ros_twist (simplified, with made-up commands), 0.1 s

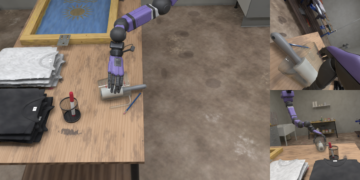R 686 72 936, 28 -15 -95, 47 88 0, 93, tips 15 -13 119, 21 113 114, 4 113 118, -12 109 117, -28 105 96. Base. Camera 1220 885 1879, -44 -54 -72, -76 65 -3

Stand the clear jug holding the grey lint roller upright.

twist: {linear: {x: 0.000, y: 0.000, z: 0.000}, angular: {x: 0.00, y: 0.00, z: 0.00}}
gripper: {position: 0.093}
thumb: {thumb_x: -0.001, thumb_y: 0.011, thumb_z: 0.005}
index: {index_x: -0.001, index_y: -0.018, index_z: 0.002}
middle: {middle_x: 0.000, middle_y: -0.016, middle_z: 0.008}
ring: {ring_x: 0.000, ring_y: -0.015, ring_z: 0.006}
little: {little_x: 0.000, little_y: -0.021, little_z: 0.011}
cmd_vel: {linear: {x: 0.000, y: 0.000}, angular: {z: 0.00}}
